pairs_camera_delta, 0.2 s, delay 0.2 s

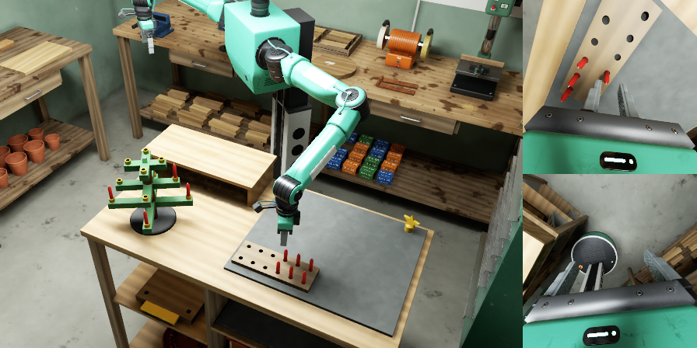R -498 -566 2217, -2 78 62, -41 -58 71, 110. L 73 210 1651, -3 78 62, 7 -62 78, 28. Base. Camera 1319, 2 -78 -62

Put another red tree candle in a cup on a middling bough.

R: position x=-1 y=+0 z=+0 rotation rx=+0.0 ry=+0.0 rz=+0.0 | L: position x=+12 y=+25 z=+9 rotation rx=+0.1 ry=-1.7 rz=-1.6
